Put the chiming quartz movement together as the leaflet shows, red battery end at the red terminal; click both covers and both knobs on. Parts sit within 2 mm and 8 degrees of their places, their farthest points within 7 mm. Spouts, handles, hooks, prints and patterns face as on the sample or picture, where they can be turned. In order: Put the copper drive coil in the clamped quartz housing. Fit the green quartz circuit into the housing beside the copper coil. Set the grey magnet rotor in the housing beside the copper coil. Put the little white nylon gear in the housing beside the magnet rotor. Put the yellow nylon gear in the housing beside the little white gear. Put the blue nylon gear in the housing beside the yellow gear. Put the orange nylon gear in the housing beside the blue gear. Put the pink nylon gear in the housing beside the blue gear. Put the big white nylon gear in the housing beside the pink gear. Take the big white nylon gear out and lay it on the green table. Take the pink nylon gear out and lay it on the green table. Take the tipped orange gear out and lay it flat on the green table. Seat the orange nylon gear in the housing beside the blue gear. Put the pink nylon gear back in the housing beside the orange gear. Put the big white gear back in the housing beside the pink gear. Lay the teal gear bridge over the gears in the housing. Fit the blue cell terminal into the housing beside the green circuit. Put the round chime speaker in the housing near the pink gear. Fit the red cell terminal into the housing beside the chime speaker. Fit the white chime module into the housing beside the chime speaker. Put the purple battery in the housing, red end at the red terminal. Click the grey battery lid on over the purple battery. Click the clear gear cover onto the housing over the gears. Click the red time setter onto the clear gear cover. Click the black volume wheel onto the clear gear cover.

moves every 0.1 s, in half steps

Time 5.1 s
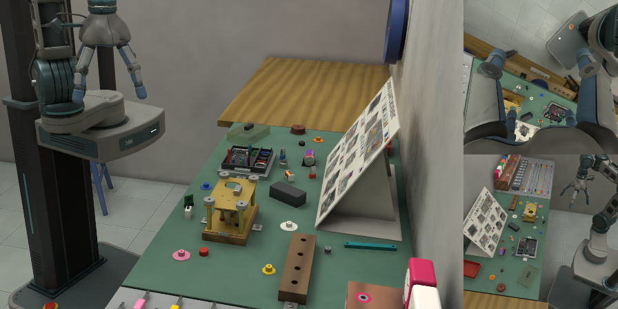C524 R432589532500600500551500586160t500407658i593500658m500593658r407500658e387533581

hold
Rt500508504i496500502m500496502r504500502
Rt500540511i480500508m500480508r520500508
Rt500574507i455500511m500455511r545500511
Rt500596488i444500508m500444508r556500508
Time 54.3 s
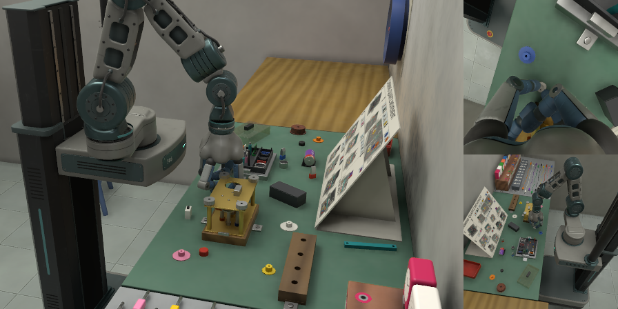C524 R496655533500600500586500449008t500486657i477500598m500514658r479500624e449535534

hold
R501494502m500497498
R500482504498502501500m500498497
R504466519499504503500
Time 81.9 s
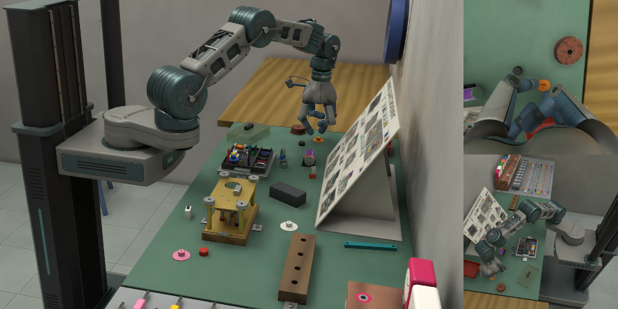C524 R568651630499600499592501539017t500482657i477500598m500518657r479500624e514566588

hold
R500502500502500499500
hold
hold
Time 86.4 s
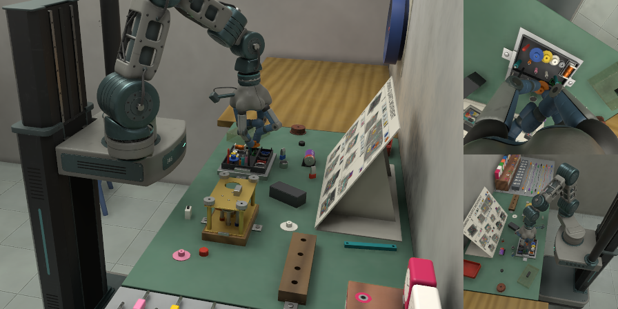C524 R515641580510599500552494585011t500486657i477500598m500516658r479500624e458536547

R452510456498490501500
R469514474500494500500
R482516485500496500500e484504500
R494512494e496504505
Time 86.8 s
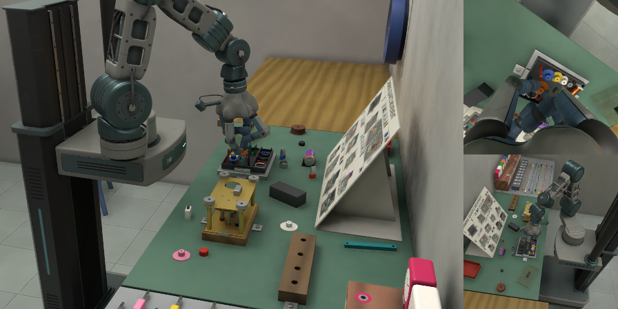C524 R508643574510599501547495588011t500486657i477500598m500516658r479500624e452535544

hold
hold
hold
R500500500
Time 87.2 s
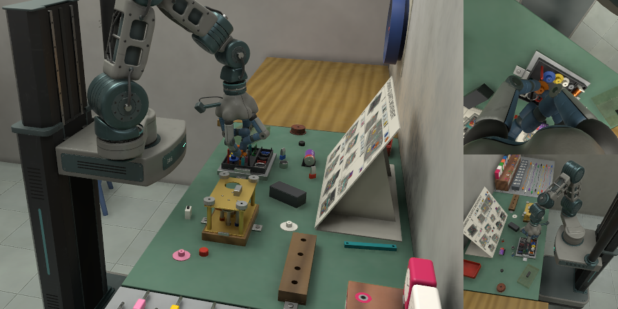C524 R508644573510599500547495588011t500486657i477500598m500516658r479500624e452535544

hold
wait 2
R499502498
R499504498501500497500
R499506498
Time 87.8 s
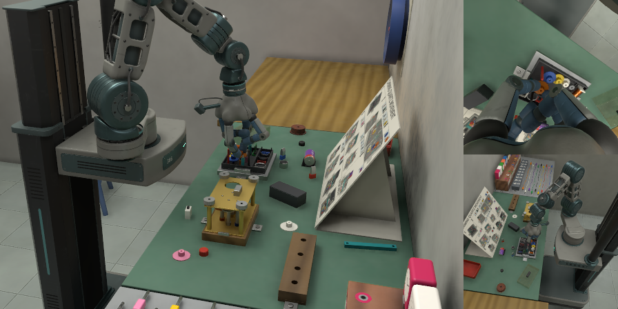C524 R508645573511599501547494588011t500486657i477500598m500516658r479500624e452535544

R500506500
R500508500
R500508500
R500508500
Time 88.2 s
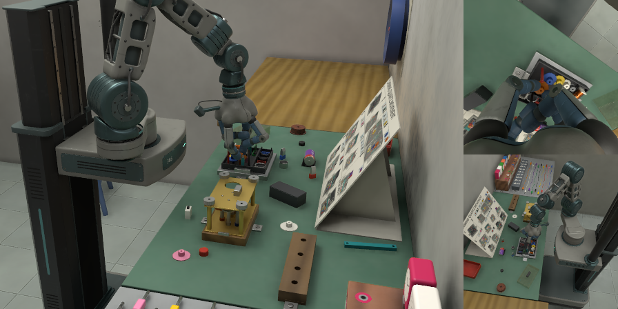C524 R507646573511599501547494588011t500486657i477500598m500516658r479500624e452535545

R500508500
R500508500
R500506500
R500504500
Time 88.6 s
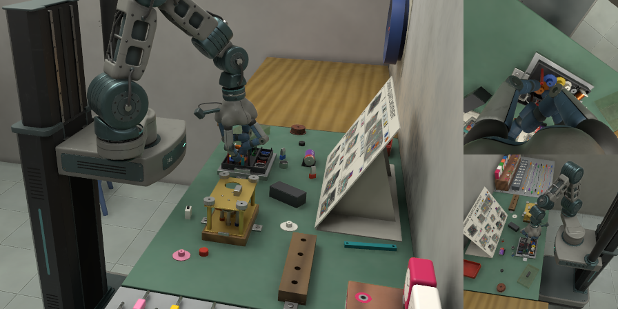C524 R508648573511599501547494588011t500486657i477500598m500516658r479500624e453536545

hold
hold
hold
Rt500496501m500500499
Rt500494502
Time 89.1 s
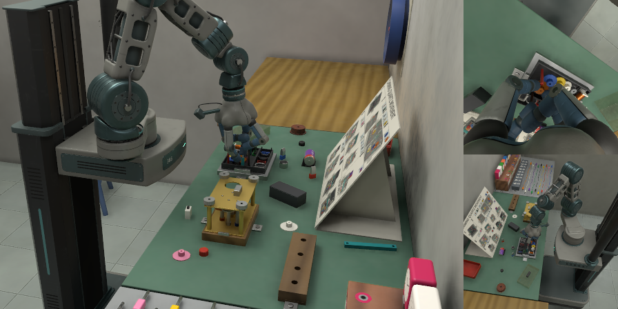C524 R508648573511599501547494588012t500485657i477500598m500516657r479500624e453536545

Rt500493502m500500499
Rt500499501
Rt500503499
hold
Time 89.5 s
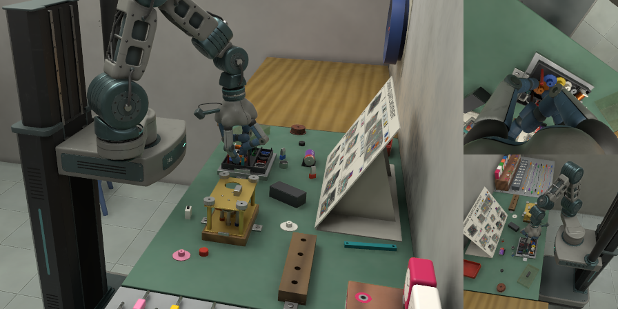C524 R508648573511599501547494588015t500482658i477500598m500516657r479500624e453536545

Rm500500501
hold
hold
R500490496
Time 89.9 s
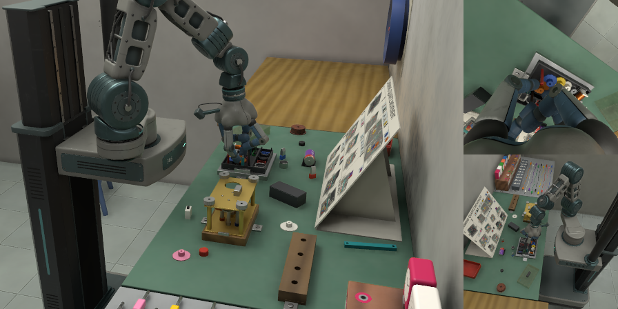C524 R507648573511599501547494588014t500484658i477500598m500516658r479500624e453536545

R495480487500498500500
R488476466501496502500
R477480442499494503500m500498499
R470482418499492503500m500497498
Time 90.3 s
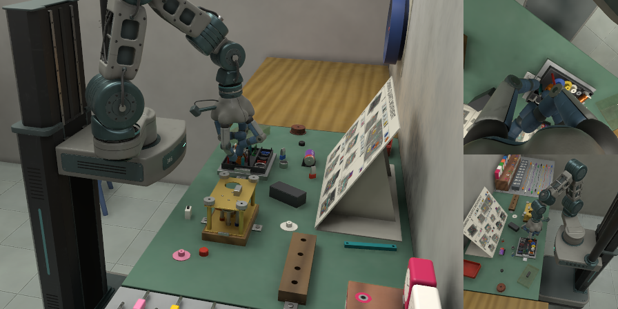C524 R504643564510599501544494590013t500484657i477500598m500516658r479500624e447534541

R462482404499490503500m500499499
R461482398499490503500
R461484398498488505500
R461484398498486505500
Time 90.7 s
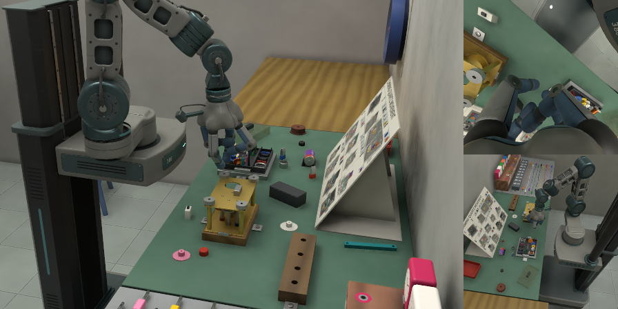C524 R496639543508600502536496593012t500484657i477500598m500515657r479500624e434533536

R461484398497486504500
R459484399497486504500
R461484398498486505500
R461486398497486506500
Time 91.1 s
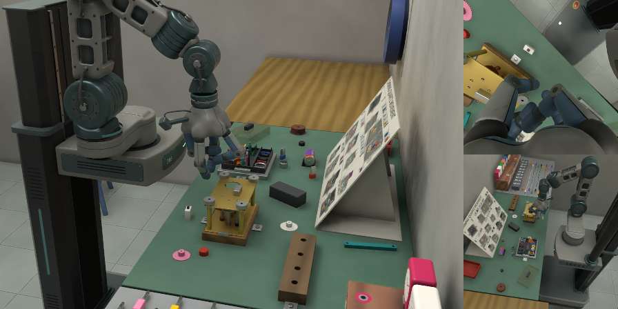C524 R488636522505600502527497596013t500484657i477500598m500515657r479500624e426533536

R461488398496486505500
R464492399497486504500
R467498397497488504500
R475514395497490504500
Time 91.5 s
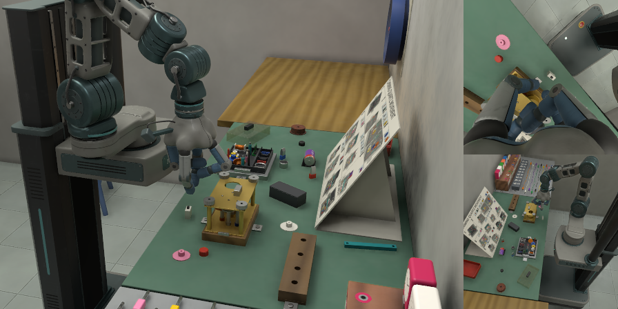C524 R480635500502600501518498598013t500484657i477500598m500515657r479500624e426533534

R485528396497490504500e534516454
R493540398497490502500
R499548404
R504548417496496500500
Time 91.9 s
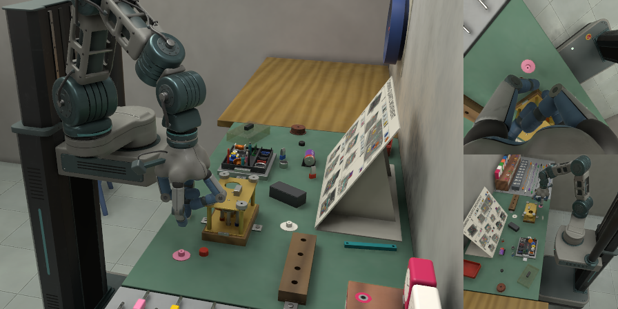C524 R478644480500600501513499599013t500484657i477500598m500515657r479500624e434537522

R506544433
R504534454
R504526470
R504516486
